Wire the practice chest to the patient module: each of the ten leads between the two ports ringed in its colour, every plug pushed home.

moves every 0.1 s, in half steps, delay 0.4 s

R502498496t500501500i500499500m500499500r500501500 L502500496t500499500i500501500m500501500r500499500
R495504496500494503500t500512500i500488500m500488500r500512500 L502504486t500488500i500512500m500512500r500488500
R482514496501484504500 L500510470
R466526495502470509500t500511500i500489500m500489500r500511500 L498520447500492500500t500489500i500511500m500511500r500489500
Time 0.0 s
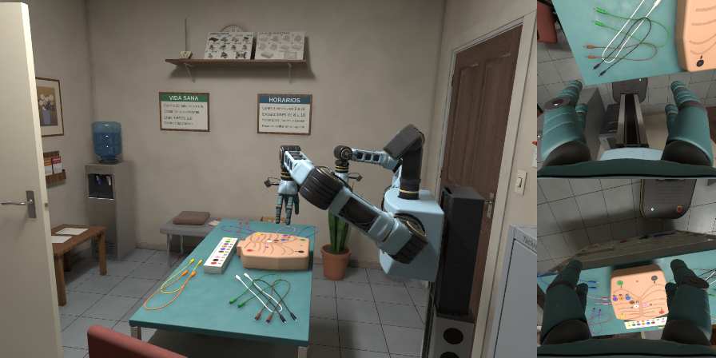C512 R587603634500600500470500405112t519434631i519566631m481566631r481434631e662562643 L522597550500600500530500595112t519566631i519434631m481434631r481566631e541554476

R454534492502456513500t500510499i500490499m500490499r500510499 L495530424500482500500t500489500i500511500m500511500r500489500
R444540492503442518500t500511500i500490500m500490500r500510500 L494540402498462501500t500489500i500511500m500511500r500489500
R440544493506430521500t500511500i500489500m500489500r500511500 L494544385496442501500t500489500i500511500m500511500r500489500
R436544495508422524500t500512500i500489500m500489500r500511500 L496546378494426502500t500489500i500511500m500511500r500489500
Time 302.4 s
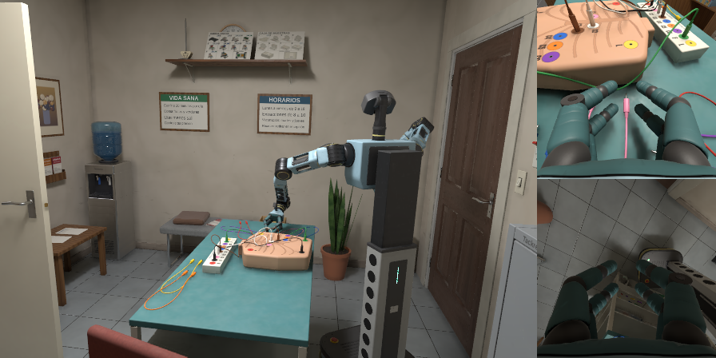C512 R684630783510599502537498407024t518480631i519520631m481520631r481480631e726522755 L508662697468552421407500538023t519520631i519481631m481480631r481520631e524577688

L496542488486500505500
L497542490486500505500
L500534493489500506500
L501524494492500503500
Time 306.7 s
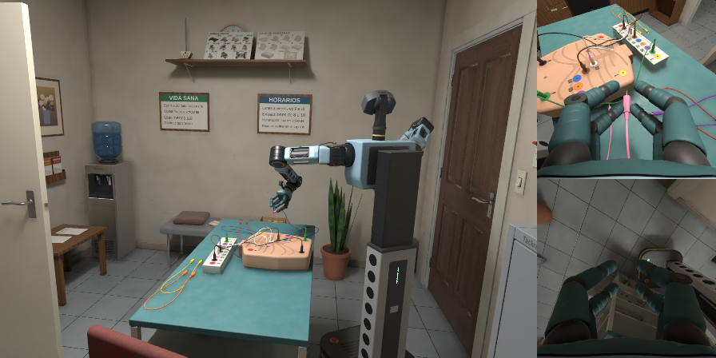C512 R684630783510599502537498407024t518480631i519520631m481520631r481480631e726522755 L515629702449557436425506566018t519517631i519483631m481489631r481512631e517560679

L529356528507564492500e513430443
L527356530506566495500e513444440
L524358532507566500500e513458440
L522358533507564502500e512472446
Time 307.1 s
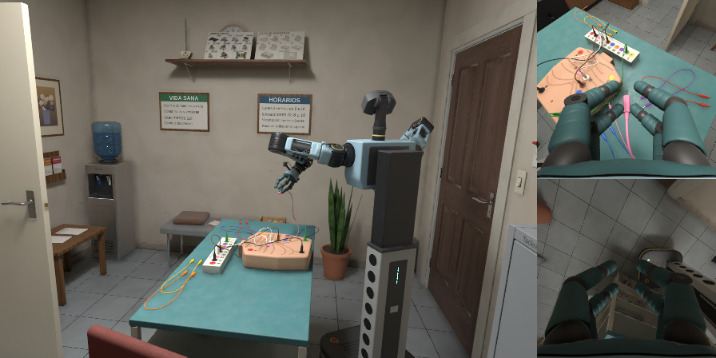C512 R684630783510599502537498407024t518480631i519520631m481520631r481480631e726522755 L521604708436567463455506589018t519517631i519483631m481489631r481512631e516543670

L522358533505562506500e509482456
L523358535506560508500e509488468
L522360543506558511500e511480482
L523366555507554512500e514468495
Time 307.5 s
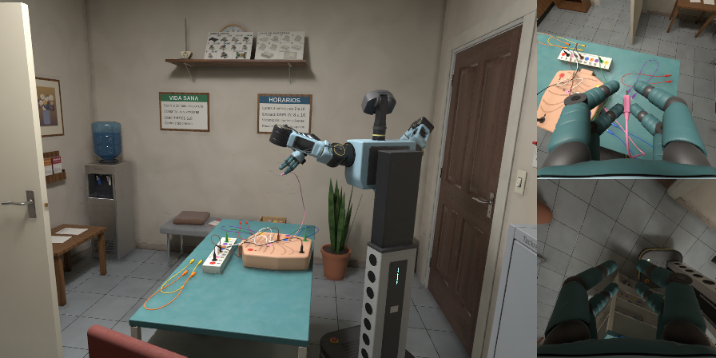C512 R684630783510599502537498407024t518480631i519520631m481520631r481480631e726521756 L525582714429570490489503599018t519517631i519483631m481489631r481512631e518532659

L524376572505550514500e520452510
L526386585506546515500e522446523
L526404598507540512500e526444535
L524420602506532511500
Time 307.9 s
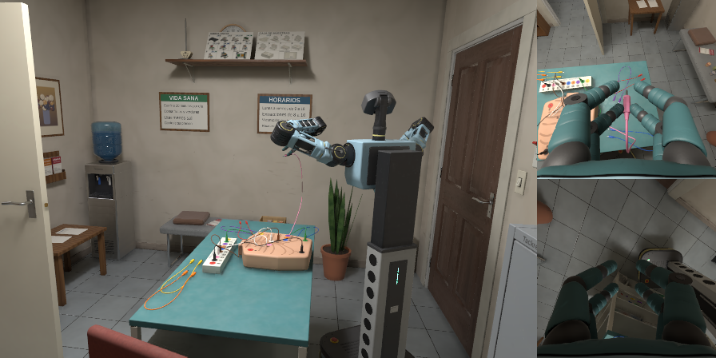C512 R684630783510599502537498407024t518480631i519520631m481520631r481480631e726522755 L529554722429567522530499596018t519517631i519483631m481489631r481512631e519529652

L519440598505520506500
L517454590504510505500
L512466573
L510474557
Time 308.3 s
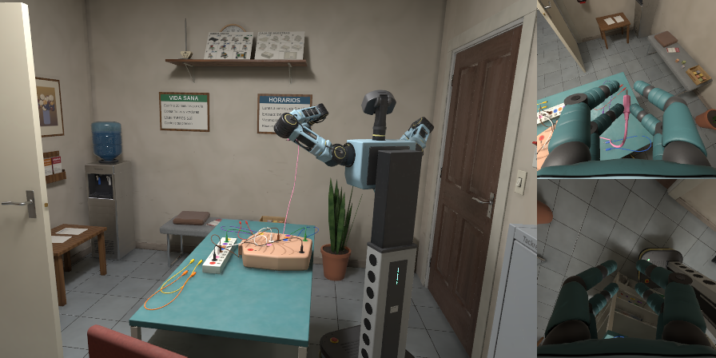C512 R684630783510599502537498407024t518480631i519520631m481520631r481480631e726521756 L534535738433561542553500585018t519517631i519483631m481489631r481512631e523520656

L507484532
hold
hold
hold
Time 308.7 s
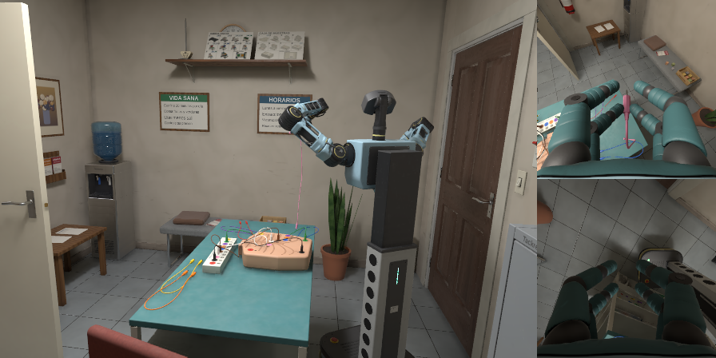C512 R684630783510599502537498407024t518480631i519520631m481520631r481480631e726521755 L536528754434559547558501581018t519517631i519483631m481489631r481512631e529512666

hold
hold
hold
hold
